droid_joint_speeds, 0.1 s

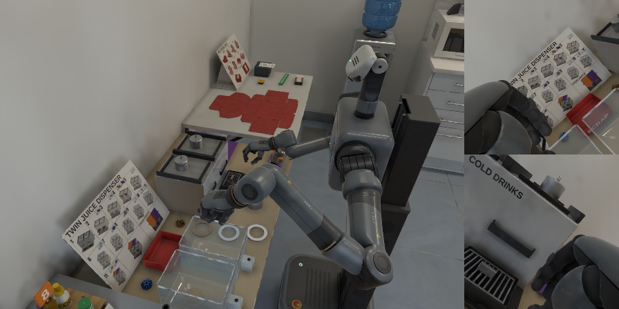R joints -20 41 -28 127 -20 -47 60, 470 -225 104, 35 3 -94, 94 -5 35, 16, tips 17 31 124, 25 63 125, 6 63 124, -13 40 66. L joints -18 69 42 130 80 -79 11, 450 429 377, 9 -1 -100, -98 18 -9, 17, tips 17 -30 123, 25 -64 124, 6 -63 125, -13 -40 66. Torso joints 641. Base. Camera 246 1094 1115, 19 -79 -59, -97 -24 1

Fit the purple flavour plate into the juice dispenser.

[-0.48, 0.63, 0.43, 0.43, 0.76, -0.21, -0.11, 0.84, 0.000, 0.000, 0.000, 0.000, 0.000, 0.000, 0.000, 0.000, 0.000, 0.000, 0.000, 0.000, -0.01, -0.01, 0.00, 0.01, -0.01, 0.01, 0.00, 0.82, 0.000, 0.000, 0.000, 0.000, 0.000, 0.000, 0.000, 0.000, 0.000, 0.000, 0.000, 0.000, 0.006, 0.000, 0.000, 0.00]
